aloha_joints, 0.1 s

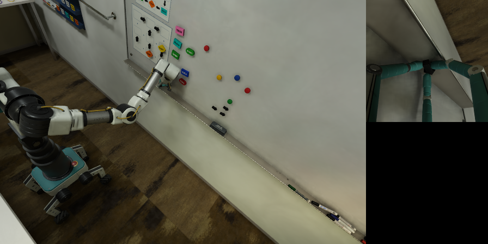R joints 70 18 -23 62 56 -95 -102, 825 -185 865, 26 46 -85, -55 79 27, 16, tips 0 -15 199, 12 7 199, -13 8 199. Torso joints 254. Base. Camera 22 -830 1819, 55 26 -79, 63 -76 19
[1.213, 0.317, -0.399, 1.091, 0.981, -1.660, -1.782, 0.09, 0.000, -0.015, 0.199, 0.012, 0.007, 0.199, -0.013, 0.008, 0.199, 0.254, 0.000, 0.000, 0.000]

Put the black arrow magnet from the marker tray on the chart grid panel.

[1.213, 0.316, -0.399, 1.090, 0.982, -1.660, -1.782, 0.02, 0.000, -0.009, 0.198, 0.004, 0.003, 0.197, -0.005, 0.003, 0.197, 0.254, 0.000, 0.000, -0.001]
